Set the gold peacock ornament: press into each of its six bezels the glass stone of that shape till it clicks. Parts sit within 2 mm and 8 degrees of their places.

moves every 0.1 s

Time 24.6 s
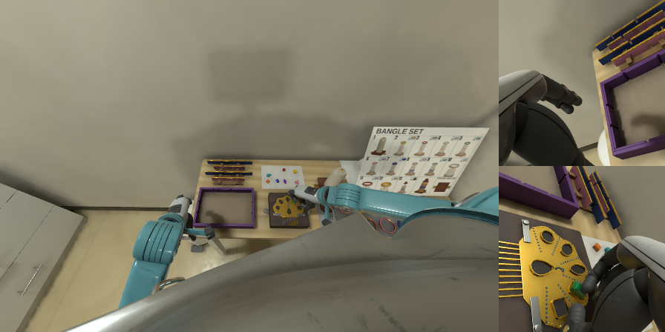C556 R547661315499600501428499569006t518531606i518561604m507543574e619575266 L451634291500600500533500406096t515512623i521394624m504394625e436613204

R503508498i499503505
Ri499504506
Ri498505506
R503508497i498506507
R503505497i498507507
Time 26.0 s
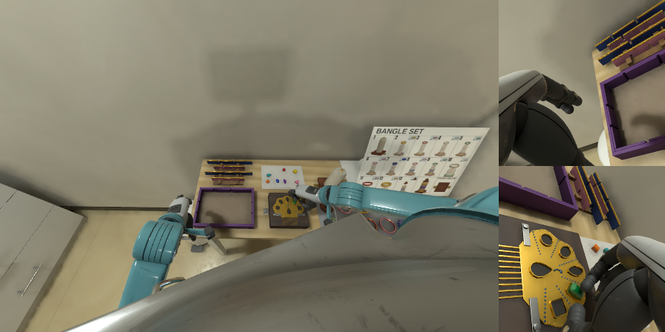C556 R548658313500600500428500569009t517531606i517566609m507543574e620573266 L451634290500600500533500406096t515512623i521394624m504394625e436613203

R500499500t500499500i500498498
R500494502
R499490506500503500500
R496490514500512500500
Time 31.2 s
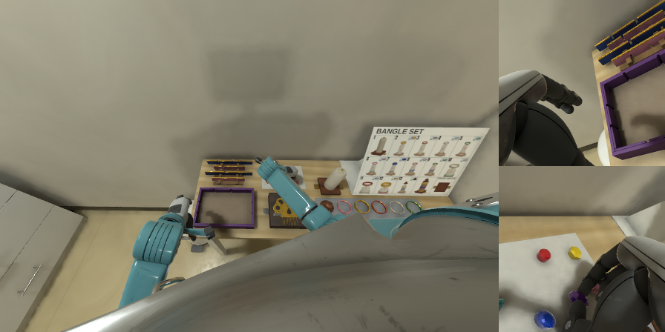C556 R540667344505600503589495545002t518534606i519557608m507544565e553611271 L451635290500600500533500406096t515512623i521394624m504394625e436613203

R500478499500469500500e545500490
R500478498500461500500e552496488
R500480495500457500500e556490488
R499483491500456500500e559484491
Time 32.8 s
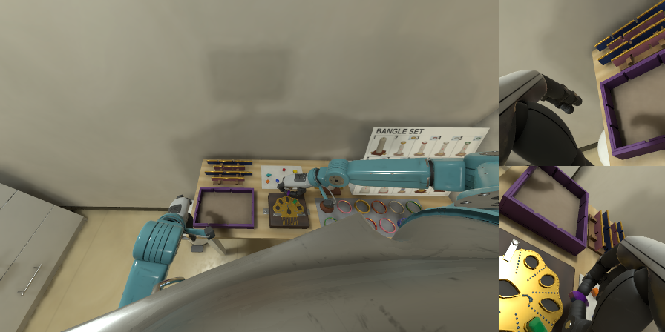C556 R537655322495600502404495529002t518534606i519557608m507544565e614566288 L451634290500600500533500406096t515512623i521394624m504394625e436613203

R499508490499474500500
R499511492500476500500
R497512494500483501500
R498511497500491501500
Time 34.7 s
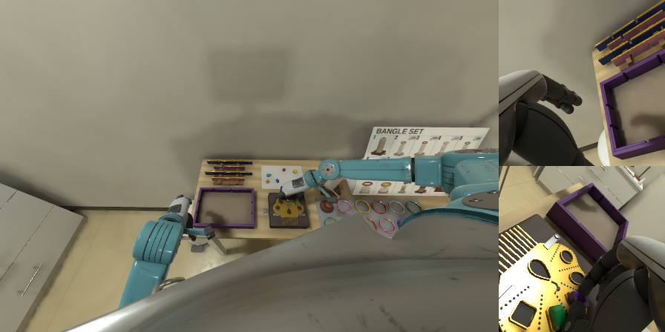C556 R537661319495600500400495498003t518533606i519558608m507544565e610570292 L451634290500600500533500406096t515512623i521394624m504394625e436613203

Rt500498500i500503500
Rt500497500i500503500
Rt500496500
hold
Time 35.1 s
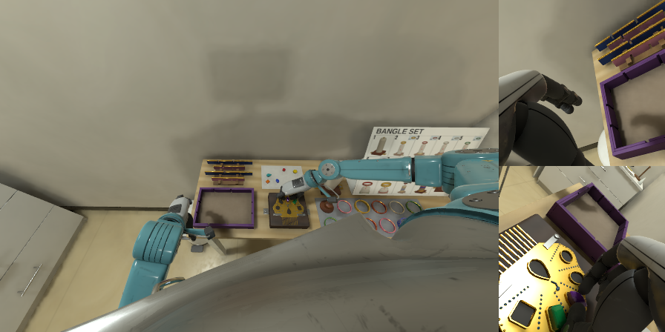C556 R537661319495600500400495498007t517531606i519561608m507544565e610570292 L451634290500600500533500406096t515512623i521394624m504394625e436613203

R501498500500500499500t501497501
R502493500
R506490500500500498500i500501500
R512493500500500496500t500502500i500502499m500499504
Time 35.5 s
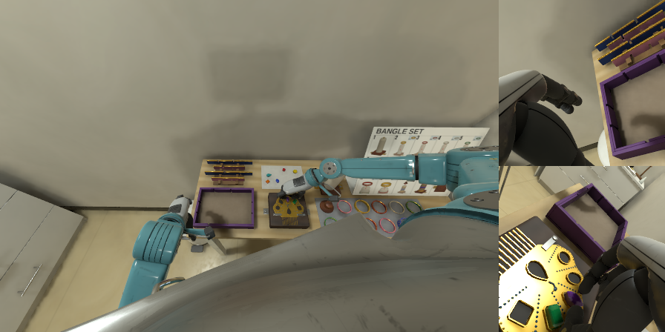C556 R538659320497600500400497498010t518528606i519562608m507544565e611568292 L451634290500600500533500406096t515512623i521394624m504394625e436613203

R513497500500499496500i499502499m500500506
Rm500500506
Rm500500505
hold
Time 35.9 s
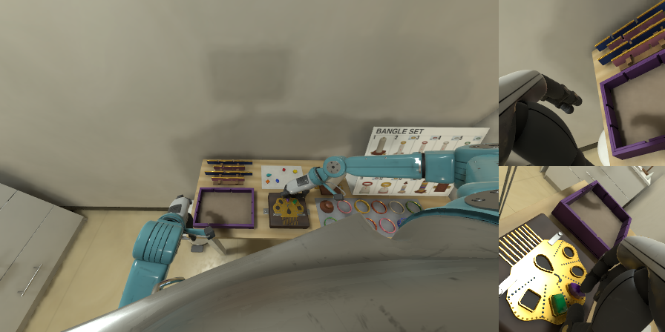C556 R542658319500600500400500497009t518530606i518564607m507544572e612566292 L451634290500600500533500406096t515512623i521394624m504394625e436613203

R500500500
R501501500
R501503500
R500505500
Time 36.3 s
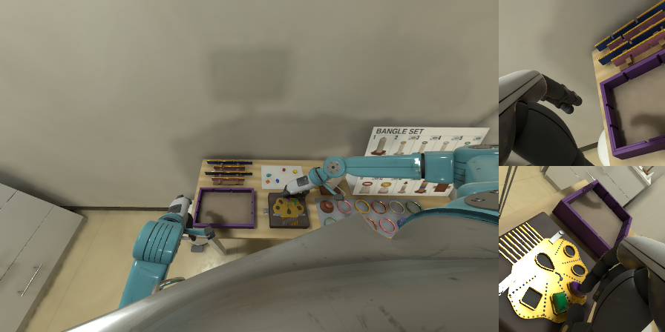C556 R542659320500600500400500497009t518530606i518564607m507544574e612566292 L451634290500600500533500406096t515512623i521394624m504394625e436613203

R499506500
R499506500
R500507500i500500501
R501509501
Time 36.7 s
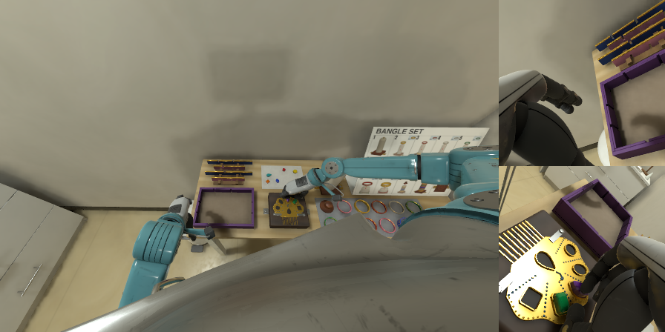C556 R541660320500600500400500497007t518530606i518561605m507544574e611568292 L451634291500600500533500406096t515512623i521394624m504394625e436613204

R502510501i499502503
R503509500i499503504
R503509500i498504505
Ri498504506
Rt499500501i498505507
Ri498506507
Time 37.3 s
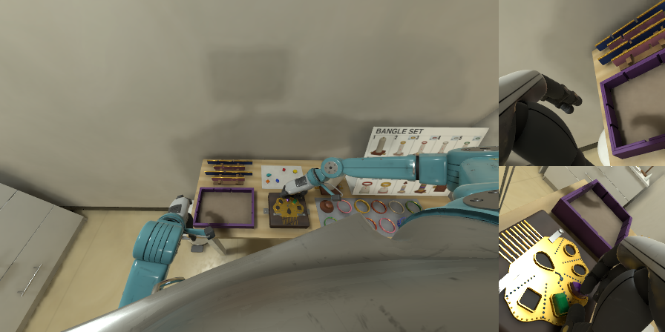C556 R541661320499600500400499497006t517530606i519560605m507544574e611568293 L451635291500600500533500406096t515512623i521394624m504394625e436613204

R504507500i498507507
R504504499i498508507
R504501499i498509507
R503499499t501500499
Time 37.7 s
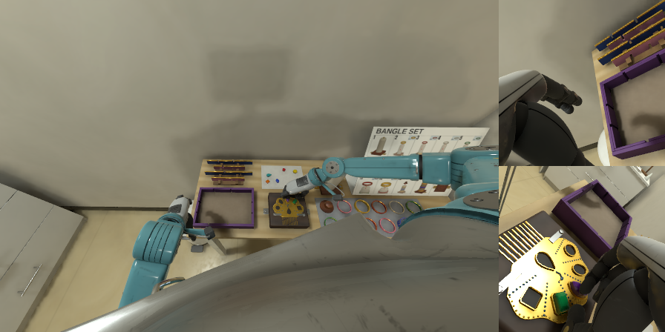C556 R542659320500600500400500497008t517530607i518563609m507544574e611567292 L451634290500600500533500406096t515512623i521394624m504394625e436613203

R501498499
R500497499
hold
R500499500i500501500
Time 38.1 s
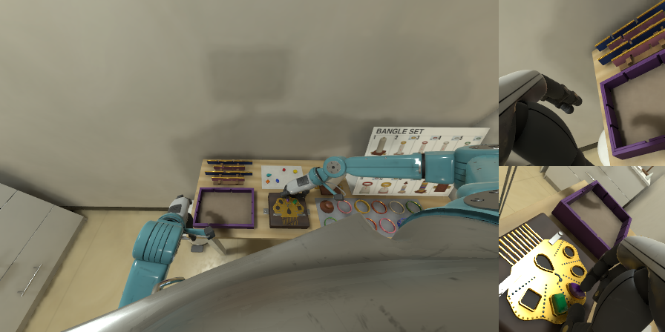C556 R542658319500600500400500497011t518530606i517568612m507544574e612566292 L451634290500600500533500406096t515512623i521394624m504394625e436613203

Ri500499499
Ri501497497
Ri501496496
R500498501t499498501i500498497
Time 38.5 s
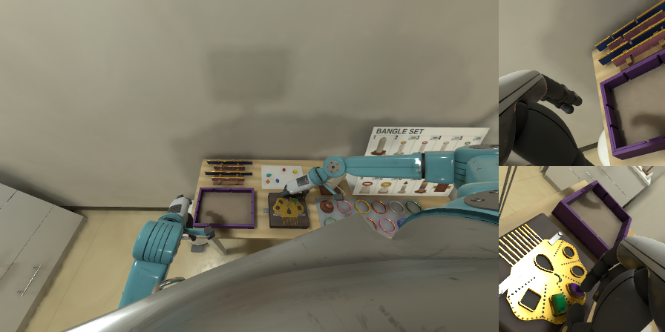C556 R542658319500600500400500497009t518530606i517565609m507544574e612566292 L451634290500600500533500406096t515512623i521394624m504394625e436613203

R498493502i500500498
R493490508500504500500
R486490517500510500500
R479493525500517501500
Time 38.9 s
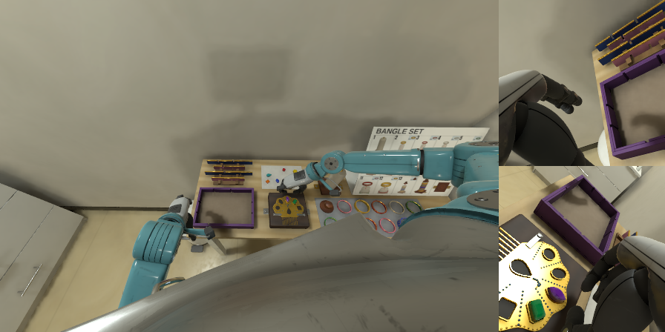C556 R538654325500600500400500507011t517528607i517566607m507544574e611566293 L451634291500600500533500406096t515512623i521394624m504394625e436613203

R475497530501524502500
R474500531501528502500
R474500530501530502500
R475503530501531501500
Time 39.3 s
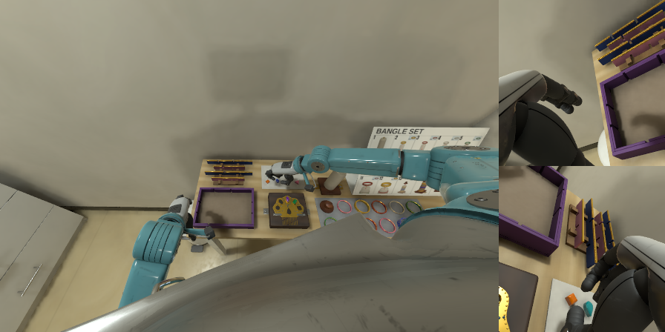C556 R527654337498600501411498546011t517528607i517566607m507544574e606572296 L451634290500600500533500406096t515512623i521394624m504394625e436613203

R476508529502531501500
R482516523502528501500
R491526512502522501500
R497528504502515501500
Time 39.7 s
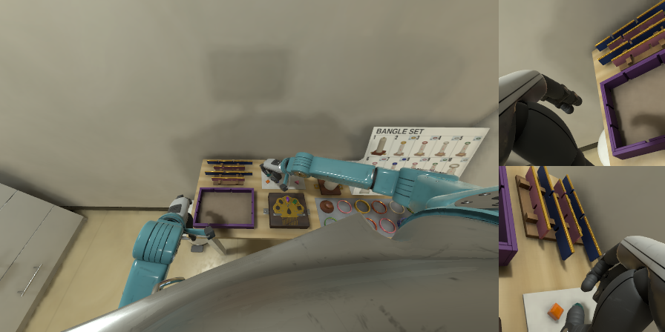C556 R520662345497600503434496575011t517528607i517566607m507544574e596587292 L451634290500600500533500406096t515512623i521394624m504394625e436613203

R500522500501508500500
R501513499
R501506499
hold
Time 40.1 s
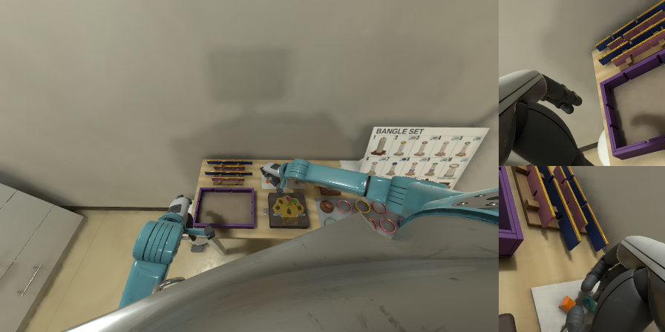C556 R520667345497600504437495578011t517528607i517566607m507544574e593591289 L451634290500600500533500406096t515512623i521394624m504394625e436613203

hold
R499504500
R499507500
R499510500
R500512500
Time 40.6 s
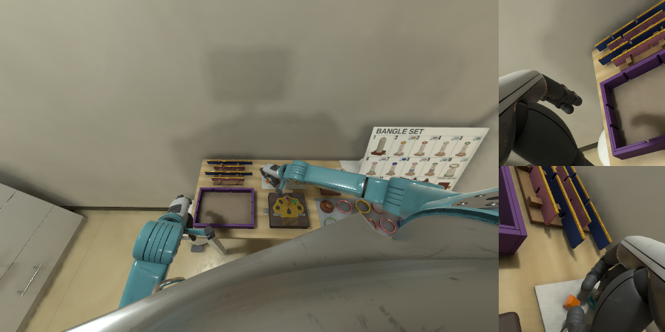C556 R520669346497600504437495577011t517528607i517566607m507544574e592592289 L451634290500600500533500406096t515512623i521394624m504394625e436613203

R500509500
R500505500
hold
hold
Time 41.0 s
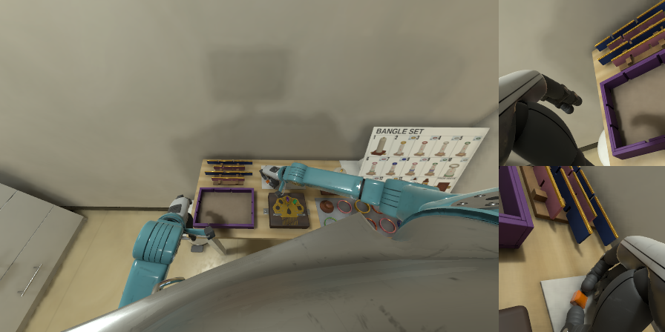C556 R520672346497600504437495577011t517528607i517566607m507544574e591593288 L451634290500600500533500406096t515512623i521394624m504394625e436613203

hold
Rt500505499i500495500
hold
Ri501495500
Ri501495500
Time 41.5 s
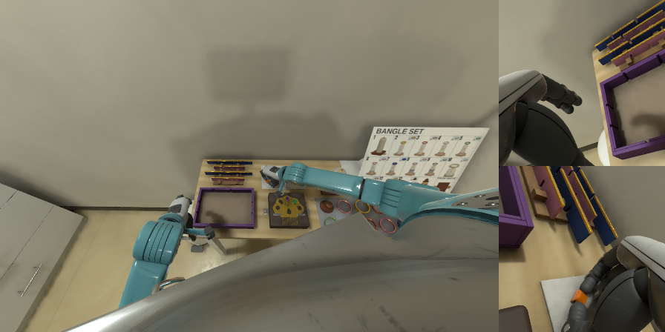C556 R520672346497600504437495577004t517533606i518561608m507544574e591593288 L451634290500600500533500406096t515512623i521394624m504394625e436613203

Ri500495500
Rt501498500i500500499
Rt501501499i500499498m500500498
Rm500500497
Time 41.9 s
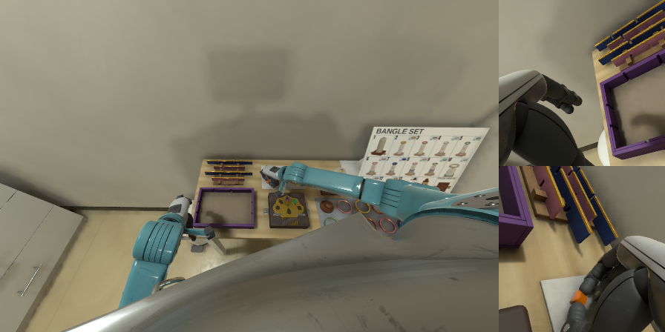C556 R520672346497600504437495577005t518532606i518559607m507544573e591593288 L451634290500600500533500406096t515512623i521394624m504394625e436613203

Rt500503499i500497500m500500497
Rm500500497
Rt500502499i501496499m500500497
Rt500503499m500500497
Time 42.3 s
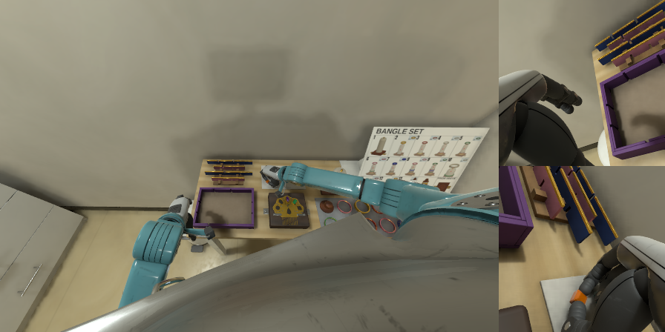C556 R520672346497600504437495577003t518533606i518559608m507544569e591593288 L451634290500600500533500406096t515512623i521394624m504394625e436613203

Rm500500497
R500497500m500500497
R500492500i500496498
R500481501501497501500
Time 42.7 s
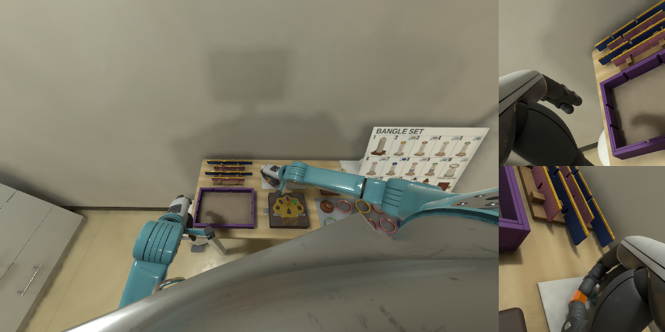C556 R520670345497600504437495577003t518533606i518559608m507544566e592593288 L451634290500600500533500406096t515512623i521394624m504394625e436613203

R500469500501492501500
R505465494500486500500
R513467483499479499500
R520476473499473500500
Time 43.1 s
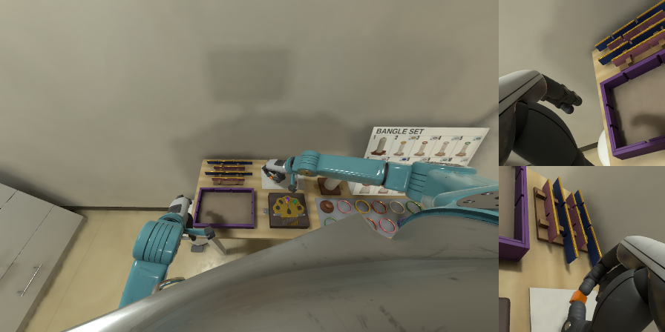C556 R523656341497600504420495559003t518533606i518559608m507544565e601581293 L451634290500600500533500406096t515512623i521394624m504394625e436613203

R525489466499471500500
R527497465499472500500
R525500469499474500500e513467507
R524500471499476500500e510475503
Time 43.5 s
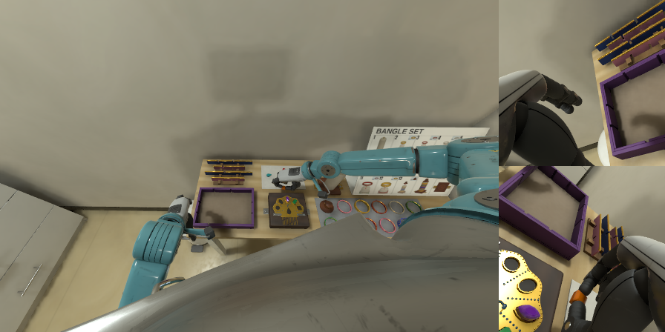C556 R534654327496600502403495524003t518533606i518559608m507544565e610565295 L451634290500600500533500406096t515512623i521394624m504394625e436613203

R526501469499476500500
R527501464499474500500
R525505466500477501500
R521511472500482501500
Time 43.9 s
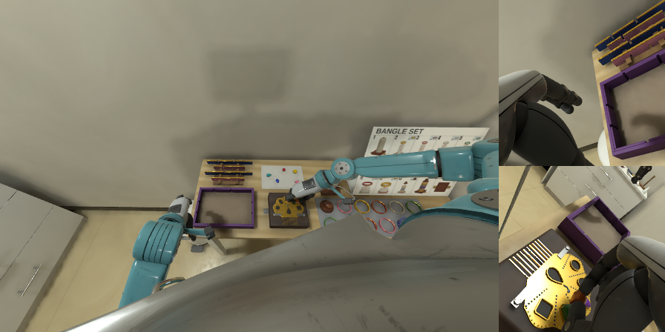C556 R545655313495600500401495490003t518533606i518559608m507544565e615560291 L451634291500600500533500406096t515512623i521394624m504394625e436613203

R513515484500489500500
R505514494
R500509499499498500500
hold
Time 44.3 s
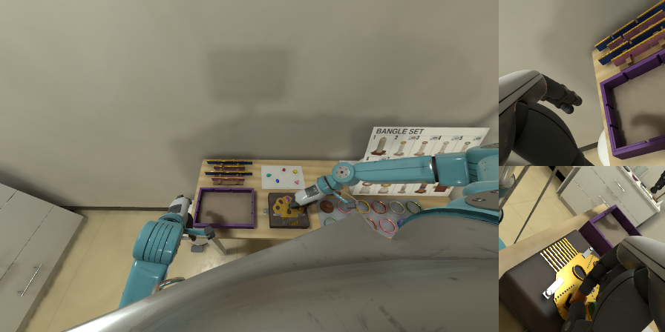C556 R547660310495600499402495483003t518533606i518559608m507544565e615563290 L451634290500600500533500406096t515512623i521394624m504394625e436613203

hold
hold
R501501500
R501503500501500500500
hold
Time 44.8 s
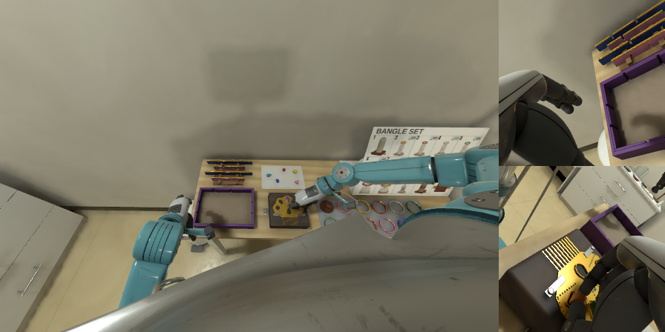C556 R547661310495600500402495483003t518533606i518559608m507544565e614563290 L451634290500600500533500406096t515512623i521394624m504394625e436613203

R500502500
hold
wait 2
Rt500501499i501498499
Rt501500500i500499500
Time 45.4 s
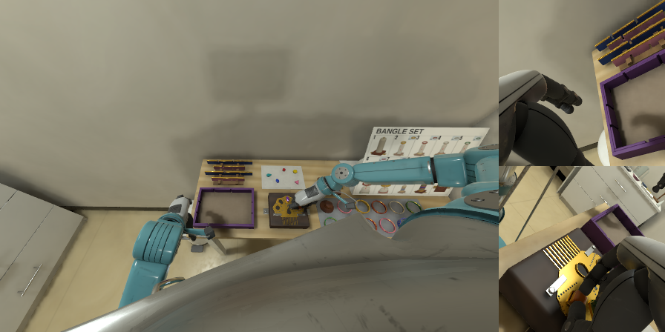C556 R547661310495600500402495483003t518533606i518559608m507544565e614564290 L451634290500600500533500406096t515512623i521394624m504394625e436613203

Rt500499500i500501500
Rt500498501i500502500
Rt500497500i500503500
Rt500496501i500503500
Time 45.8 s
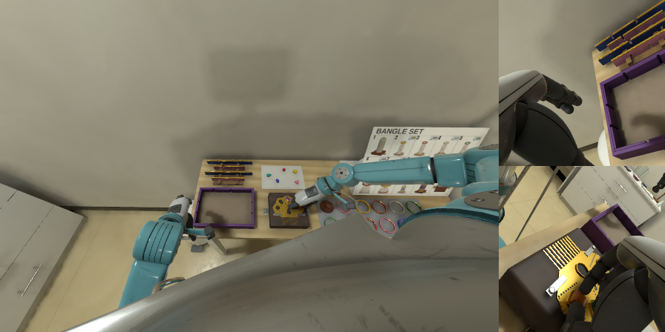C556 R547661310495600500402495483006t518531607i518561608m507544565e614564290 L451634290500600500533500406096t515512623i521394624m504394625e436613203

Rt499498500i499503500m500500503
Rm500500505
R501497500m499500506
R501492500500500499500m499500505
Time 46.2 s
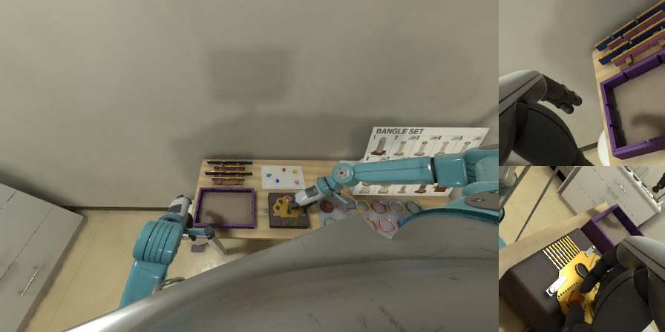C556 R547661310495600500402495483010t517529607i518564608m507544570e615563290 L451634290500600500533500406096t515512623i521394624m504394625e436613203

R506491501500500497500m500500504
R513494503501500496500m500500502
R514497503501500496500
R508499502m500500501
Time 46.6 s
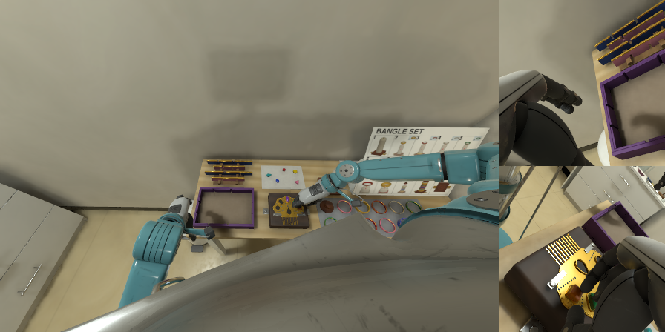C556 R552658311500600501401500483010t517529607i518564608m506543573e616560289 L451634290500600500533500406096t515512623i521394624m504394625e436613203

hold
hold
hold
R499502500
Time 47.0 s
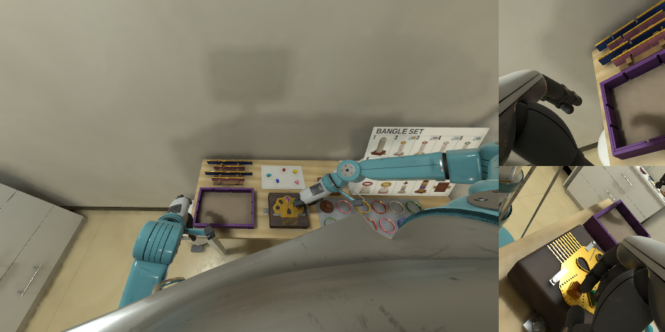C556 R552658311500600501401500483010t517529607i518564608m506543574e616559289 L451634290500600500533500406096t515512623i521394624m504394625e436613203

R499504500
R500506500
R500506501
R500506501
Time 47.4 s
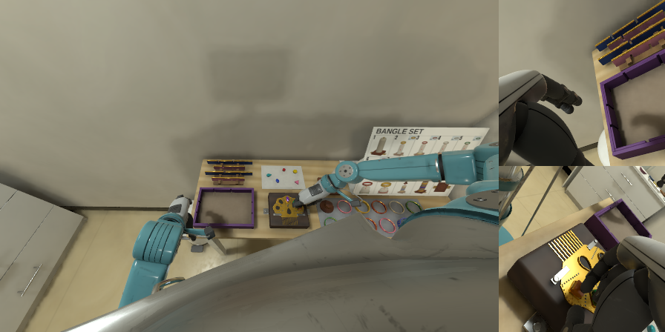C556 R552660311500600501402500483009t517529607i518563607m506543574e616561290 L451634291500600500533500406096t515512623i521394624m504394625e436613204

R501508501i500501501
R501510501
R502510501i499503503
hold
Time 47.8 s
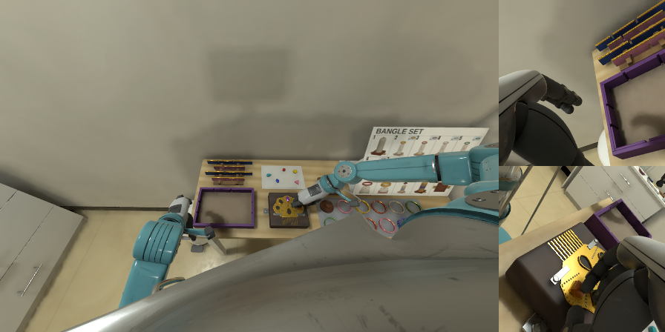C556 R551661312499600500402499483008t517529607i519561604m506543574e615562290 L451635291500600500533500406096t515512623i521394624m504394625e436613204

Ri498505505
Ri498506506
Ri498506507
Ri498506506
R503503501i498507506
R502497502i498508507
